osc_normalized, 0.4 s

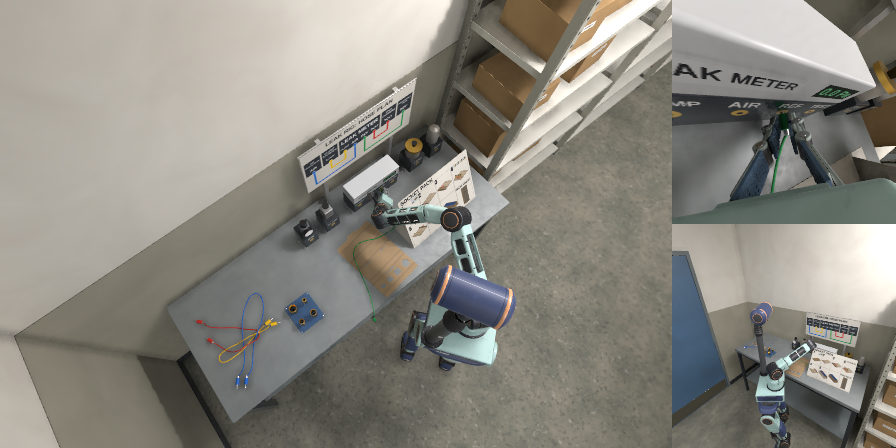R 552 485 943, 77 11 -63, 61 -42 67, 14. Base. Camera -347 354 2737, 35 16 -92, 28 -96 -6

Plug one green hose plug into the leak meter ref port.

[-0.004, -0.004, -0.006, -0.014, 0.011, -0.016, 1.00, 0.000, 0.000, 0.000]
